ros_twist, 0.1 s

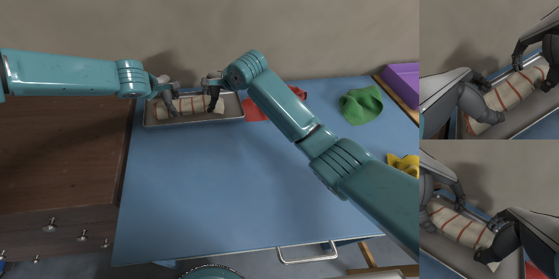R 654 -51 816, 0 30 -95, 100 4 2, 64, tips 15 7 125, 21 86 125, 4 87 125. L 649 57 816, 2 -30 -95, -100 -2 -1, 65, tips 15 -7 124, 21 -87 126, 5 -87 125. Base. Head -6 54. Camera 179 -7 1262, 58 -6 -81, -10 -99 0

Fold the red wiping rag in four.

right_twist: {linear: {x: -0.005, y: 0.000, z: 0.026}, angular: {x: 0.00, y: 0.00, z: 0.00}}
right_gripper: {position: 0.064}
right_thumb: {thumb_x: 0.000, thumb_y: 0.000, thumb_z: 0.000}
right_index: {index_x: 0.000, index_y: 0.000, index_z: 0.000}
right_middle: {middle_x: 0.000, middle_y: 0.000, middle_z: 0.000}
left_twist: {linear: {x: 0.000, y: 0.004, z: 0.026}, angular: {x: 0.00, y: 0.00, z: 0.00}}
left_gripper: {position: 0.065}
left_thumb: {thumb_x: 0.000, thumb_y: 0.000, thumb_z: 0.000}
left_index: {index_x: 0.000, index_y: 0.000, index_z: 0.000}
left_middle: {middle_x: 0.000, middle_y: 0.000, middle_z: 0.000}
cmd_vel: {linear: {x: 0.000, y: 0.000}, angular: {z: 0.00}}
head: {pan: 0.00, tilt: 0.00}
